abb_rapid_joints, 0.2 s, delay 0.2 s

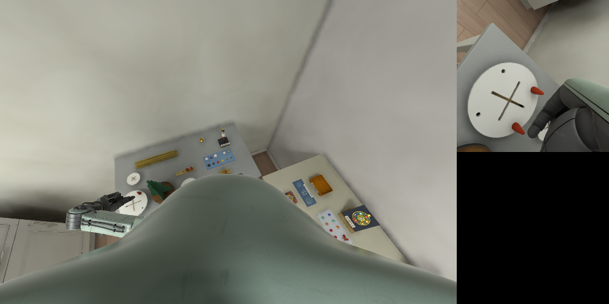R joints -81 28 62 -30 -80 -19, 291 544 935, 54 -51 -67, 13 84 -53, 12, tips 19 34 149, 21 78 150, 8 53 90, -13 48 79. Torso joints 825. Base. Camera 96 0 1788, 49 0 -87, -1 -100 0
MoveAbsJ [-81.2,28.5,61.8,-29.6,-80.1,-19.0], vmax, fine, tool0;
g_MoveTo 12.5;
Set_thumb [19.1,33.9,148.9];
Set_index [20.7,78.2,150.1];
Set_middle [7.8,52.7,89.7];
Set_ring [-13.4,48.2,79.5];
Set_torso [824.9];
Set_base [0.0,0.0,0.0];

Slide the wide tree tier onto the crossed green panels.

MoveAbsJ [-82.3,26.3,63.7,-24.3,-80.6,-44.5], vmax, fine, tool0;
g_MoveTo 12.8;
Set_thumb [19.2,33.8,148.9];
Set_index [19.8,79.0,150.1];
Set_middle [7.4,52.7,88.8];
Set_ring [-13.4,48.2,79.6];
